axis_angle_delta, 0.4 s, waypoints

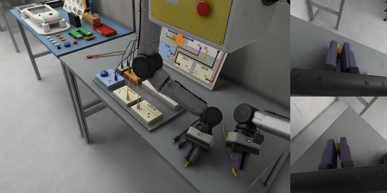R -12 -235 59, -66 -39 -64, -70 64 33, 11. L -92 -96 26, -86 -24 -45, -27 96 0, 12. Base. Camera -530 -402 714, 48 62 -62, 78 -62 -1

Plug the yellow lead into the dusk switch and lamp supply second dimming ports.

right position: -0.3 -0.2 0.2; rotation: 0.55 -0.84 0.00 1.6; gripper: 0.0
left position: 0.0 0.0 0.5; rotation: 0.40 -0.89 0.24 0.1; gripper: 0.0
base: 0.0 0.1 0.0
